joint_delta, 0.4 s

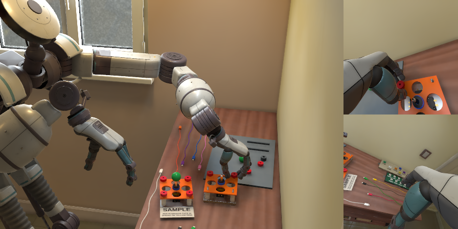R joints 83 65 -30 126 -113 98 -135, 618 -331 319, 0 0 -100, 100 0 0, 119, tips 21 -14 152, 30 130 154, 6 130 155. L joints 107 36 -90 91 47 -85 92, 856 165 72, -1 -1 -100, -83 -55 1, 27, tips 21 -34 153, 33 -81 155, 9 -82 154. Torso joints 466. Base. Camera 1216 -1279 1059, -35 82 -45, 92 40 1

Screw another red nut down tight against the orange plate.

R499501501500500499500500 L475404547381521271766499t500500500i500500500m500500500 B500500500
